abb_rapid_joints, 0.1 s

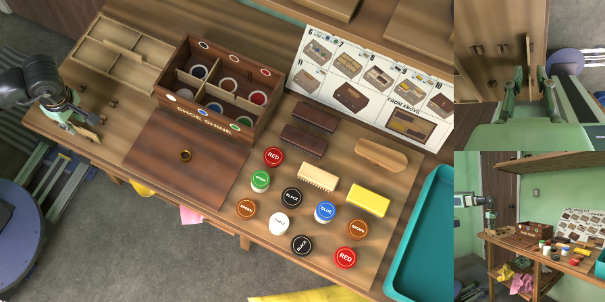R joints -47 93 39 2 0 -94 47, 390 366 81, 0 -1 -100, 0 -100 1, 26. Torso joints 588. Base. Camera 986 93 1236, -19 31 -93, 88 47 -2
MoveAbsJ [-47.2,93.4,39.5,2.2,-0.3,-93.7,47.0], vmax, fine, tool0;
g_MoveTo 26.0;
Set_torso [588.2];
Set_base [0.0,0.0,0.0];

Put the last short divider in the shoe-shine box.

MoveAbsJ [-47.1,90.7,38.5,1.9,0.0,-90.8,46.7], vmax, fine, tool0;
